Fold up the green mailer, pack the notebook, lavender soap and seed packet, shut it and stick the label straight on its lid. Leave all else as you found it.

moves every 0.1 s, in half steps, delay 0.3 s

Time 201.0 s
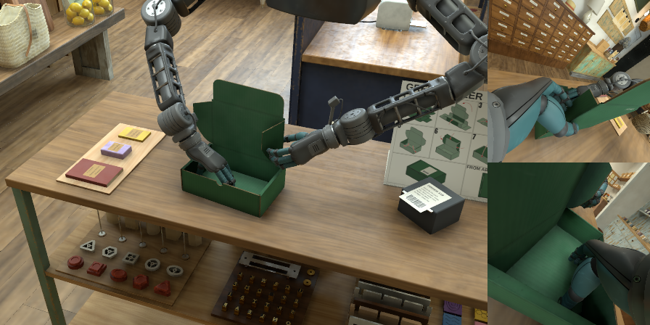C535 R481736553504600501588497454096t513490624i521601625m504601624r488602622e437644636 L522703556433539563559476577037t515478625i521425625m504428626r488427622e648637550

L499502511t500495500i499505500r500505500
L498504513t500495499m500502499r500504500
L498504513t500493498i500502499m500502499
L496504514
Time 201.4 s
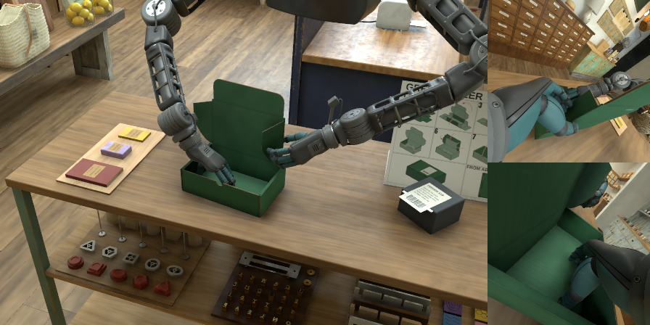C535 R481736553504600501588497454096t513490624i521601625m504601624r488602622e437644636 L522703556433539563559476577032t515476625i521427626m504431626r488431622e648637550

L498504513
L498504513
L498504513
L496502514
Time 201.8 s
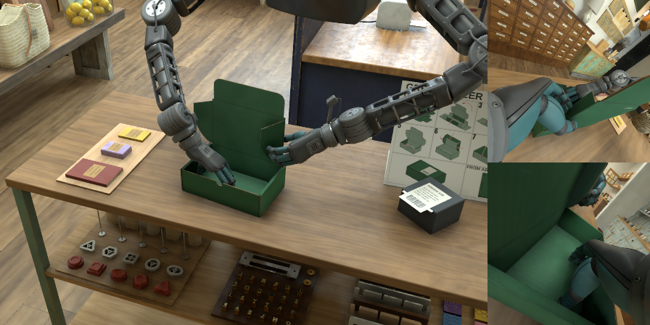C535 R481736553504600501588497454096t513490624i521601625m504601624r488602622e437644636 L521704558433539563559476577025t515471624i521430625m504432625r488434622e647637550

L495502512
L495502512
L498504513
hold
